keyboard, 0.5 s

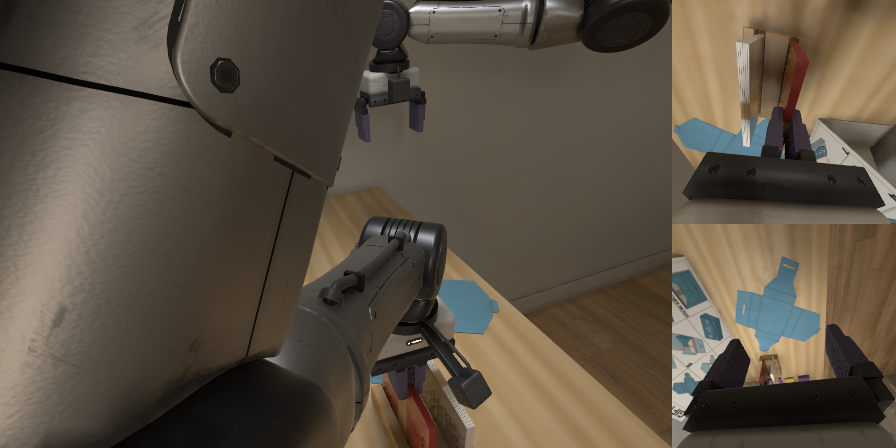R 82 214 724, 0 100 0, 95 0 31, 94. L 45 392 316, 0 100 0, -97 0 -26, 7. Base. Camera 516, -4 49 87, 100 9 0

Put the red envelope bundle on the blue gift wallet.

L> a17 r23 w86 e12 l2 x3
